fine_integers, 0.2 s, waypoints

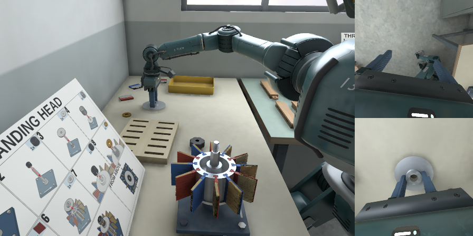R 451 -565 21, -1 -1 -100, 25 97 -1, 39. L -3 561 175, -1 0 -100, 84 -54 -1, 110. Base. Camera 472 428 449, -11 -88 -45, -99 12 0
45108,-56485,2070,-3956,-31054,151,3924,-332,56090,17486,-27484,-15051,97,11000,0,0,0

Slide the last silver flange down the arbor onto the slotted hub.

44822,-55084,4515,-3815,-31082,143,2496,-343,56127,17481,-27487,-15052,95,11000,-9,-1,-1
